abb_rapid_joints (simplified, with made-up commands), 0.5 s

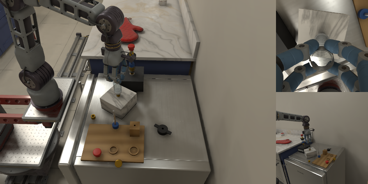R joints 19 6 97 0 76 95, 757 -149 175, 1 -1 -100, -40 -92 0, 6, tips 19 -11 144, 18 11 144, -18 13 145, -18 -14 145. Torso joints 222. Base. Camera 872 -805 746, -3 71 -70, 100 4 0
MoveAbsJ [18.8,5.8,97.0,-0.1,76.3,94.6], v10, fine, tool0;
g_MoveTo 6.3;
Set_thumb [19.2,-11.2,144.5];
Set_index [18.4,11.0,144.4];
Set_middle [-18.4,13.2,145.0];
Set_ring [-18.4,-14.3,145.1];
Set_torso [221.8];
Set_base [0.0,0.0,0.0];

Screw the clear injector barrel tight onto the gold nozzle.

MoveAbsJ [18.5,5.8,96.9,-0.5,76.8,157.4], v10, fine, tool0;
g_MoveTo 0.0;
Set_thumb [18.2,-0.8,139.3];
Set_index [18.4,-6.8,135.4];
Set_middle [-18.4,-6.8,136.0];
Set_ring [-18.4,5.8,136.1];
Set_base [0.0,0.2,0.0];
